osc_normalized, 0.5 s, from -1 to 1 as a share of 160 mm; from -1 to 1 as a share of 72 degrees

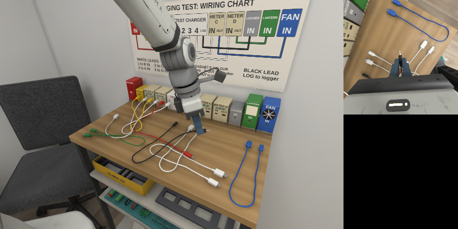R 306 -418 94, -5 -25 -97, -98 19 0, 9. Base. Camera -108 -260 398, 85 -16 -50, -21 -98 -5

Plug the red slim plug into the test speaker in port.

[-0.460, 0.175, -0.080, 0.003, -0.004, -0.325, 1.00, 0.000, 0.000, 0.000]
